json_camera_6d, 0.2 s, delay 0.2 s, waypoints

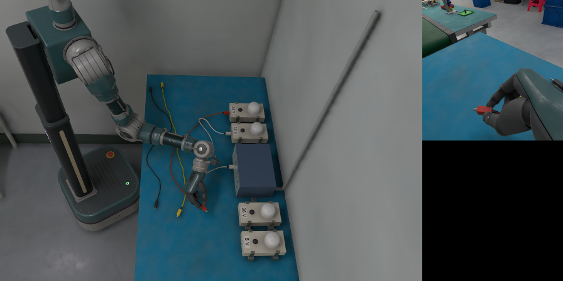R -36 256 1523, 35 88 31, -81 46 -37, 0, tips 14 36 124, 16 57 126, 6 44 67, -10 40 59, -21 41 54. Base. Camera 2224, 9 -56 -82
{"arm": {"position": [-0.036, 0.256, 1.523], "rotation": [0.471, 0.123, -0.874, -0.809, 0.456, -0.371], "gripper": 0.000, "thumb": [0.014, 0.036, 0.124], "index": [0.016, 0.057, 0.126], "middle": [0.006, 0.044, 0.067], "ring": [-0.010, 0.040, 0.059], "little": [-0.021, 0.041, 0.054]}, "base": [0.000, 0.000, 0.000]}

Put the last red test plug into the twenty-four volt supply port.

{"arm": {"position": [-0.016, 0.197, 1.551], "rotation": [0.629, -0.018, -0.777, -0.582, 0.653, -0.485], "gripper": 0.000, "thumb": [0.019, 0.069, 0.108], "index": [0.022, 0.025, 0.108], "middle": [0.006, 0.044, 0.063], "ring": [-0.010, 0.042, 0.057], "little": [-0.021, 0.042, 0.052]}, "base": [0.000, 0.000, 0.000]}
